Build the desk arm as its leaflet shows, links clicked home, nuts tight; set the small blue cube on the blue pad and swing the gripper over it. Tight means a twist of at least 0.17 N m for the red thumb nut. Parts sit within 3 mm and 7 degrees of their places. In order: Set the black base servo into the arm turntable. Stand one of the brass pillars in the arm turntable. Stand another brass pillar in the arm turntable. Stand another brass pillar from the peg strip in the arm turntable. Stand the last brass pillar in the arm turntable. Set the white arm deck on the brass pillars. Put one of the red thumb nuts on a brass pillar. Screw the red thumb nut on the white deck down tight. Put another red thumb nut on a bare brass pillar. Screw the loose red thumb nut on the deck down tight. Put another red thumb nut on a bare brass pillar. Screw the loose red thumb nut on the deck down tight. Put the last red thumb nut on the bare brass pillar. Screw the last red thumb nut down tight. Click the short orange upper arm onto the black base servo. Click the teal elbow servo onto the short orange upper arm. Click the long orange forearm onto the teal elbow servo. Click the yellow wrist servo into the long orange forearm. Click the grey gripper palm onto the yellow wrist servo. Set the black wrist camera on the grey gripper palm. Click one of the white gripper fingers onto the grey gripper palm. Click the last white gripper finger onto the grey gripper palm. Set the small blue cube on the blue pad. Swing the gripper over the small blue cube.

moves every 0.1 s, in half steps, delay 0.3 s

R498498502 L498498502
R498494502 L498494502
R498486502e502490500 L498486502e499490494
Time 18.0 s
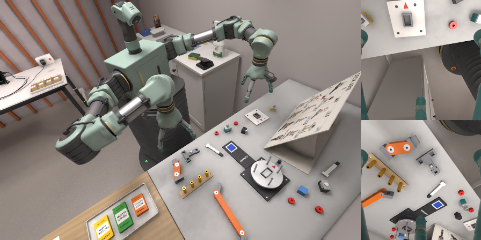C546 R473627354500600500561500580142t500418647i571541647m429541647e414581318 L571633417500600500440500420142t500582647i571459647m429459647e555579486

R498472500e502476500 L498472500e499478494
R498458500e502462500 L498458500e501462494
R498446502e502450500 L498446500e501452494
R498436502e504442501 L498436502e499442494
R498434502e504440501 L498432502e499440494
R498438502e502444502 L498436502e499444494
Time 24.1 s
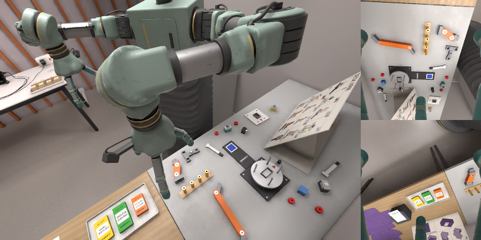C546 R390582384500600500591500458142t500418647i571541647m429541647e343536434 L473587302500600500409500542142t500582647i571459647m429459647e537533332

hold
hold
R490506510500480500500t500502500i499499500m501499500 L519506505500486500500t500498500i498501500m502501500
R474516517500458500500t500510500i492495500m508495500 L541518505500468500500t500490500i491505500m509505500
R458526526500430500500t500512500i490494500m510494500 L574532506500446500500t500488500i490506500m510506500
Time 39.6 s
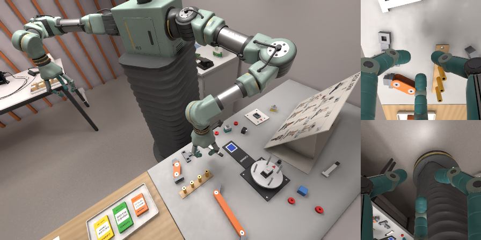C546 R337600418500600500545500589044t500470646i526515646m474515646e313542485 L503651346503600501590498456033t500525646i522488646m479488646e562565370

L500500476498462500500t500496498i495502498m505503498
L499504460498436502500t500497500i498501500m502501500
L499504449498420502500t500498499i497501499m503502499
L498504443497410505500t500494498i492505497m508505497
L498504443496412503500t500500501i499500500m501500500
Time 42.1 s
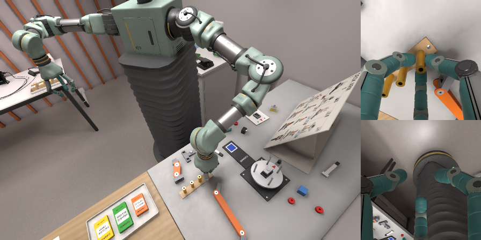C546 R337600419500600500545500589044t500470646i526515646m474515646e313542485 L503667331501600500592500539013t500513647i514492647m488493647e555575366

Lt500492495i489507493m511506492
Lt500490494i487508492m514508491
Li487507493m513507493
Lt500491495m512506493
hold
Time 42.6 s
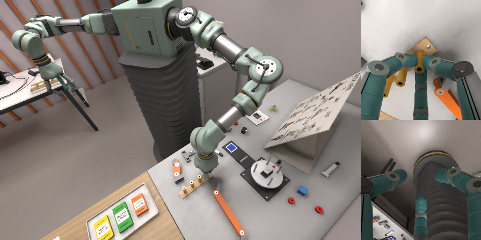C546 R337600418500600500545500589044t500470646i526515646m474515646e313542485 L503667330501600500592500539008t500511646i512493646m490494646e555575366

hold
L500478502
L502456502
L514428500500502500500
L534414498
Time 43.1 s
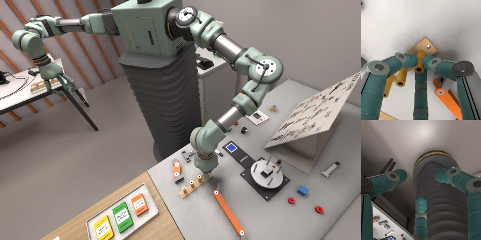C546 R337600419500600500545500589044t500470646i526515646m474515646e313542485 L503667331501600500592500539008t500511646i512493646m490495646e555575366

L568416496502506502500
L599424495503510504500
L621432493503512504500
L629434492503512504500
L630434492503512504500
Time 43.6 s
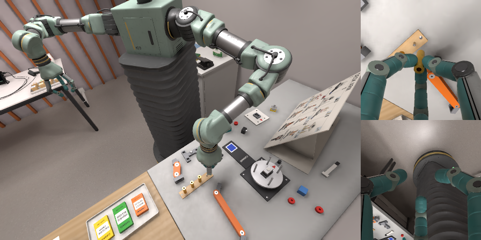C546 R337600419500600500545500589044t500470646i526515646m474515646e313542485 L510652330500600500593500536008t500511646i512493646m490495646e564566372

L626434490503512506500
L615440494501510504500
L601448495501510504500
L579458497500508502500
L559468498
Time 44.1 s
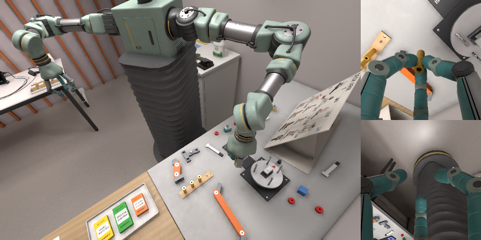C546 R338600419500600500545500589044t500470646i526515646m474515646e313542485 L538638328497600502596503528008t500511646i512493646m490495646e576556385

L533482500
L514490502500502500500
hold
hold
hold
